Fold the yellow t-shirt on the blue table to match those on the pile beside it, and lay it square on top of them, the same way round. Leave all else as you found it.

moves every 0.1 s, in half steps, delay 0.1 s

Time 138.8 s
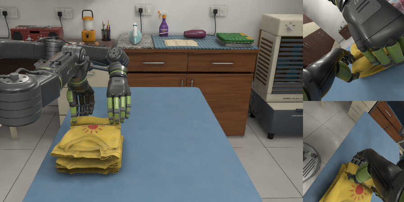C522 R441607477501597475497525597040t515519624i521574625m504575625r487575621l472577609e433557391 L471607479502597475491525596039t515480625i521426625m504426625r488425622l472424610e403568546

hold
hold
R499490496504500499500 L499490496504500501500
R499484494506500501500 L499484496506500501500
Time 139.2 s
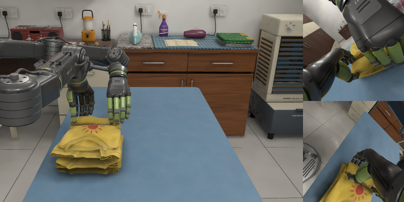C522 R441608477501597475497525597040t515519624i521574625m504575625r487575621l472577609e433557391 L471607479502597475491525597040t515480625i521426625m504426625r488425622l472424610e404567545

R499478494508502500500 L499478494508500500500
R497476495508500500500 L499476494508498500500
R498476492510500500500 L498474492510500500500
R498476492512500499500 L498476492511500502500
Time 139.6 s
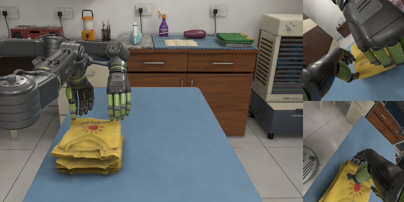C522 R441603476500598481497519598040t515519624i521574625m504575625r487575621l472577609e434557387 L471603479502598481490519598040t515480625i521426625m504426625r488425622l472424610e405564545

R500482490512500499500 L499480488513500501500
R498488484511500502500 L500486482512500499500
R500494471509500502500 L501492469510500500500
R500496457508500500500 L502496454508500500500
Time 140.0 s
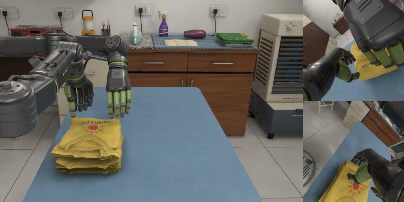C522 R441600474500599490497510599040t515519624i521574625m504575625r487575621l472577609e434558381 L471599476501599490490510599040t515480625i521426625m504426625r488425622l472424610e408561543

R500498438508500500500 L502498438508500500500
R502498428508500500500 L501496426506500501500e533488457
R503498425506500501500 L502496421506500501500e536484451
R502498428506500501500 L502498428508500500500
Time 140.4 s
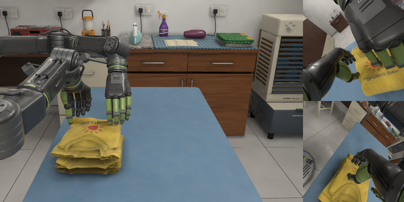C522 R442600461500600496498504600040t515519624i521574625m504575625r487575621l472577609e433561367 L472599462500600495490505599040t515480625i521426625m504426625r488425622l472424610e414559536

R499498441506500501500 L501498442
R500500455504500499500e485500454 L500500455504500499500
R501504467e488500468 L499502467
R499506476e491506478 L499506476
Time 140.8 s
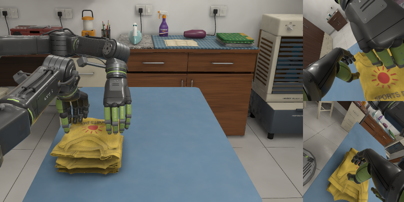C522 R443601449501600500497500600040t515519624i521574625m504575625r487575621l472577609e429562353 L473600450500600500491500600040t515480625i521426625m504426625r488425622l472424610e419557527

R500510482e493508485 L500510482
R499512486 L499512486
R500508490 L500508490
R498508492 L498508492
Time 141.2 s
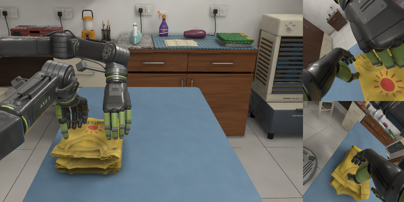C522 R443603445500600500497500600040t515519624i521574625m504575625r487575621l472577609e427564349 L473602447500600500491500600040t515480625i521426625m504426625r488425622l472424610e421558523

hold
hold
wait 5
R498500500t500493500i500507500m500507500r500507500l500506500 L498500500t500507500i500493500m500493500r500493500l500493500
R498504500498500500500 L498504500498500500500
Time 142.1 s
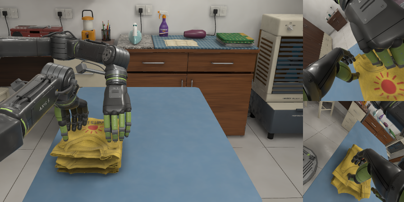C522 R443604444500600499497501600040t515519624i521574625m504575625r487575621l472577609e426564348 L473603446500600500491500600040t515480625i521426625m504426625r488425622l472424610e421558523

R496510499494500501500l500505500 L498510500494500499500
R494514499492500500500 L500512500492500500500
R494516499491500498500 L500514500492500500500
R494516499492500500500 L500516500491500498500
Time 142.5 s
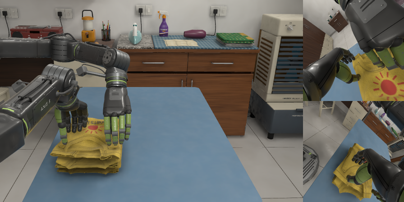C522 R443606444500600496498504600053t515513624i521581625m504581625r487582621l472583609e427565350 L473605446500600496491504599053t515487625i521419625m504419625r488418622l472417610e420561524

R494516499492500500500 L500516500491500498500
R493516497492500500500 L500516500489500498500
R495512497492500500500 L500512500492500500500
R496510499494500499500 L500510498494500499500
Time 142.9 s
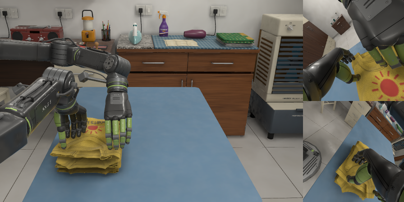C522 R442610443500599490498510599054t515512624i521581625m504582625r487582621l472584609e428565352 L474609446501599489491511599053t515487625i521419625m504419625r488418622l472417610e419565525

R496506499496500499500 L500506498496500499500
R498504498 L498504498
Lt500501500
hold
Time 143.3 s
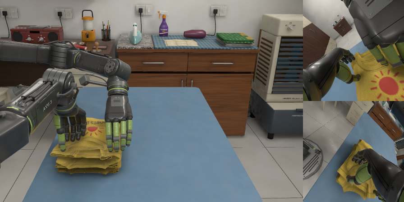C522 R441612443500599486498514599054t515512624i521581625m504582625r487582621l472584609e428565353 L474610445501599486490514599053t515487624i521419625m504419625r488418622l472417610e418567525

hold
L498500500
Rm500499500
Ri501501501
Lt501500500
hold
L498498500
hold
L498500498
hold
Ri500500499
hold
Ri499500499
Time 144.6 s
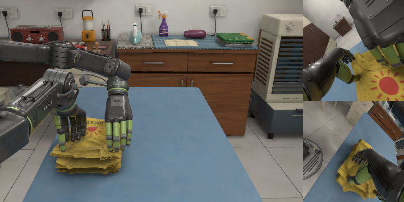C522 R441612443500599486498514599054t515512624i521581625m504581625r487582621l472584609e428565353 L474611445501599486491514599054t515488624i521419625m504419625r488418622l472417610e419567525

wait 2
Lt500501500
R498500498502500500500i500500501 L498500498502500500500
R498502498508500500500 L498500498506500501500
R499502496512500499500 L498500498508500500500
R499502494512500499500i501500500 L500502498510500500500
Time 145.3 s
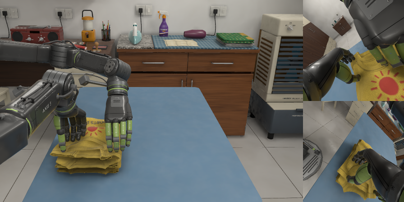C522 R441612443500599489498511599054t515512624i520581626m504581625r487582621l472584609e428566352 L474611445501599488491512599054t515488624i521419625m504419625r488418622l472417610e419567525

R498500498508500500500t500504500i500499500m500499500r500494500l500494500 L500502498508500500500t500496500i500502500m500501500r500506500l500506500
R498500502504500501500t500509500i500496500m500498500 L498500502t501488499i500506500m500503500
Rt500505500i500497500 L497498505t501478497i499511499m500506499
R498500502t501516498i500491499m500494499r500496500l500497500 L497498505t502469492i499517497m500510498r500504500l500503500
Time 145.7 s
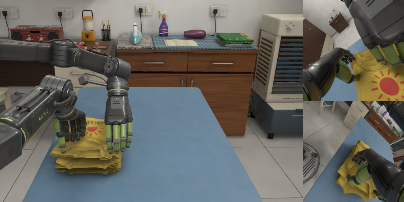C522 R441613443500600496497504600049t515516624i521580626m504580625r487578621l472579609e426568349 L474611445501600494491506599049t515485624i521421625m504420625r488423622l472422610e420565523

R497500503t502527493i500484497m500490498r500496500l500497500 L499500504t502474492i500515497m500510498r500506500l500505500
R497500505t502527492i500484497m500490498r500496500l500496500 L499498504t501489497i500509499m500508499r500508500l500507500
Rt501516495i500488498m500491499r500494500l500494500 L497498505t500501501i500502500m500504500r500505500
R498498502t500501501i500496500r500493500l500492500 L497498505t499512505i500496502m500499501r500500499l500500499
